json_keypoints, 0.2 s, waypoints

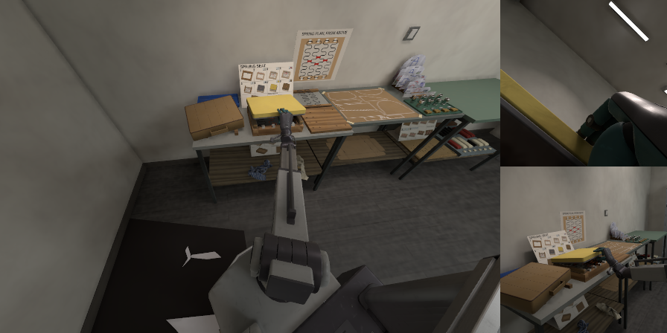R 711 -505 954, 91 -41 5, -5 3 100, 31, tips 17 4 124, 25 51 120, 7 50 124, -8 28 67, -17 30 58. Base. Camera 20 129 1509, 55 -34 -76, -52 -85 0
{"arm": {"points": [601.9, -456.2, 947.9, 712.3, -506.1, 928.7, 710.0, -504.8, 979.9], "thumb": [16.5, 4.2, 124.2], "index": [25.0, 51.0, 120.1], "middle": [7.0, 50.0, 124.1], "ring": [-8.2, 27.9, 67.3], "little": [-16.7, 30.0, 58.2]}, "base": [0.0, 0.0, 0.000]}

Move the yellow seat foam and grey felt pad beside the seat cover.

{"arm": {"points": [602.8, -454.4, 948.2, 713.3, -504.3, 943.1, 709.7, -502.6, 979.2], "thumb": [18.6, 51.5, 109.1], "index": [15.4, 29.0, 108.1], "middle": [2.2, 23.6, 106.3], "ring": [-8.3, 28.0, 65.1], "little": [-16.4, 30.9, 57.7]}}
